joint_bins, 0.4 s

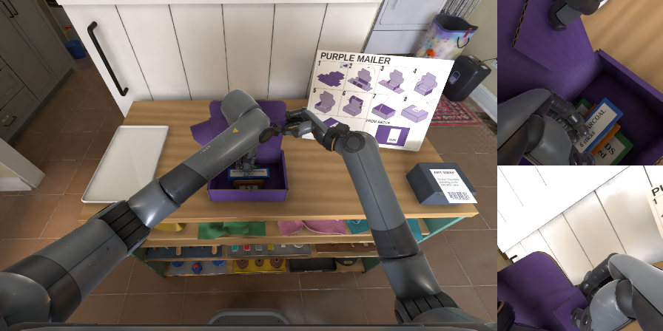R joints 8 19 -7 108 70 -47 27, 600 -87 1020, 6 94 -34, 99 -1 13, 1, tips 16 40 122, 24 57 124, 6 57 124, -14 57 120. L joints 40 13 -42 88 33 -101 45, 530 4 912, -50 7 -86, -85 12 51, 22, tips 17 -27 124, 25 -66 125, 6 -66 125, -14 -66 121. Torso joints 718. Base. Head 0 53. Camera 121 0 1466, 61 0 -79, 0 -100 0

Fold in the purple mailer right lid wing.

128 128 128 128 128 128 128 16 127 121 130 128 136 130 128 134 130 128 132 128 128 128 128 128 128 128 128 87 128 128 128 129 127 128 128 128 128 128 128 128 128 128 128 128 128 128
